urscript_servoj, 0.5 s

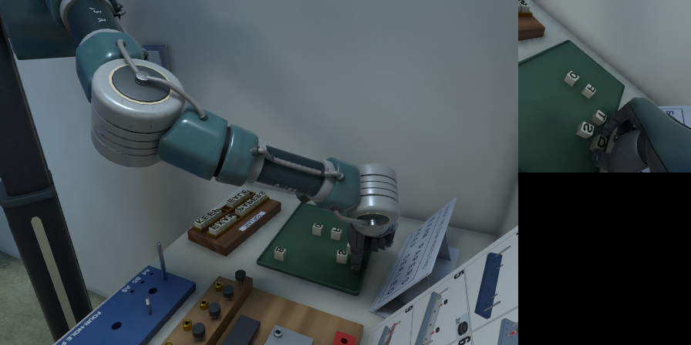R joints -8 57 1 61 103 -53 -77, 395 -533 24, 1 1 -100, 86 51 1, 7, tips 15 31 124, 15 62 126, 6 44 74, -10 40 66, -21 40 59. Torso joints 832. Base. Camera -39 -849 439, 51 76 -41, 82 -57 -2
servoj([-0.1339, 0.9948, 0.0170, 1.0649, 1.8027, -0.9308, -1.3419])
rq_move(236)
set_thumb([0.015, 0.031, 0.124])
set_index([0.015, 0.062, 0.126])
set_middle([0.006, 0.044, 0.074])
set_ring([-0.010, 0.040, 0.066])
set_little([-0.021, 0.040, 0.059])
set_torso([0.832])
set_base([0.000, 0.000, 0.0000])

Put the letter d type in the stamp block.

servoj([-0.2937, 1.1149, 0.0836, 1.2864, 1.8619, -0.9398, -1.2673])
rq_move(255)
set_thumb([0.016, 0.044, 0.121])
set_index([0.017, 0.050, 0.121])
set_middle([0.006, 0.044, 0.068])
set_ring([-0.010, 0.040, 0.061])
set_little([-0.021, 0.040, 0.054])
set_torso([0.830])
set_base([0.000, 0.000, -0.0002])
